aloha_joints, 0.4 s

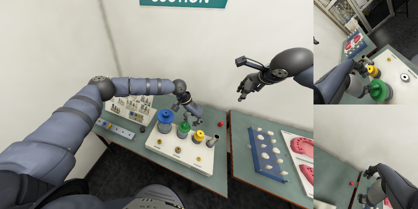R joints 112 60 -102 110 68 -80 72, 558 -298 1152, 1 0 -100, 94 -34 0, 52, tips 15 13 124, 24 80 126, 7 80 125, -10 40 66, -22 39 60. L joints 84 12 -95 82 108 -53 -40, 477 -105 989, 1 1 -100, 21 98 1, 24, tips 15 -27 124, 24 -66 125, 6 -67 126, -10 -40 66, -21 -39 60. Torso joints 759. Base. Camera 125 16 1471, 67 13 -73, 19 -98 0
[1.471, 0.213, -1.666, 1.439, 1.884, -0.917, -0.705, 0.25, 0.015, -0.027, 0.124, 0.024, -0.066, 0.125, 0.006, -0.067, 0.126, -0.010, -0.040, 0.066, -0.021, -0.039, 0.060, 1.963, 1.043, -1.788, 1.923, 1.185, -1.396, 1.254, 0.54, 0.015, 0.013, 0.124, 0.024, 0.080, 0.126, 0.007, 0.080, 0.125, -0.010, 0.040, 0.066, -0.022, 0.039, 0.060, 0.759, 0.000, 0.000, 0.000]

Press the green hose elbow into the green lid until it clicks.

[1.475, 0.241, -1.645, 1.465, 1.894, -0.934, -0.706, 0.33, 0.015, -0.022, 0.125, 0.024, -0.069, 0.125, 0.006, -0.070, 0.126, -0.010, -0.040, 0.066, -0.021, -0.039, 0.059, 1.966, 1.043, -1.787, 1.924, 1.188, -1.400, 1.254, 0.54, 0.014, 0.014, 0.125, 0.024, 0.080, 0.126, 0.007, 0.080, 0.125, -0.010, 0.041, 0.066, -0.021, 0.039, 0.059, 0.759, 0.000, 0.000, -0.001]
